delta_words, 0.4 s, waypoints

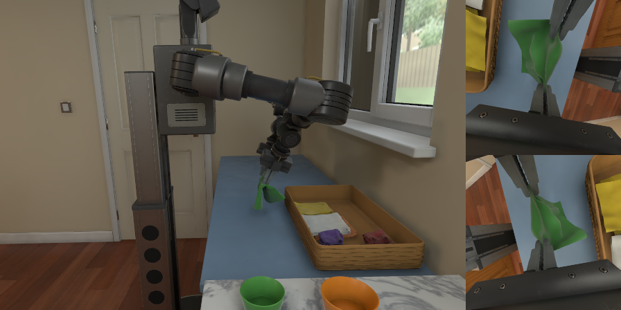R 121 345 1050, -35 90 27, 93 36 0, 3. L 121 345 1155, -35 92 -18, -93 -36 0, 4. Base. Camera 1299, 0 22 98, 100 2 0

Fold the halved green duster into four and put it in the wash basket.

R left 3 down 12 tipleft 5 close 3 L left 3 down 12 tipleft 5 close 4 B500500500
